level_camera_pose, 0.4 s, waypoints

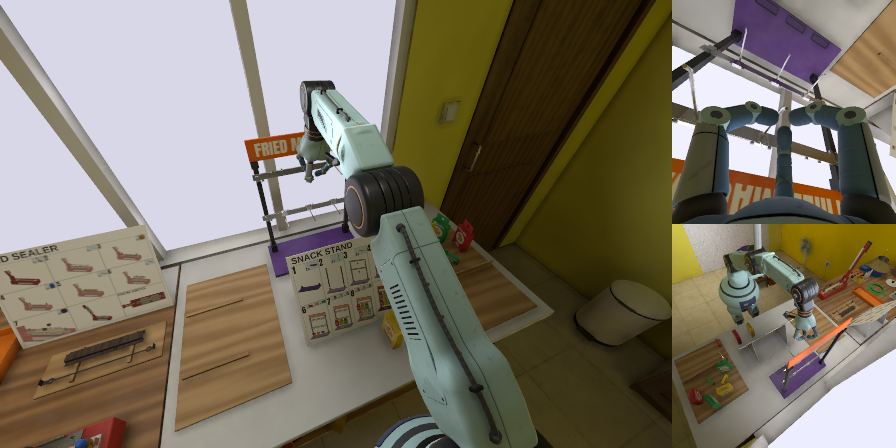R -77 402 693, -13 97 21, -94 -5 -34, 14, tips 0 -15 132, 12 7 132, -13 8 132. Base. Camera 1578, 0 66 75, 100 0 0
R481600423487597521406495466014t500500500i500500500m500500500 B500500500

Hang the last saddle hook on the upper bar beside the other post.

R498596416503596527404511474014
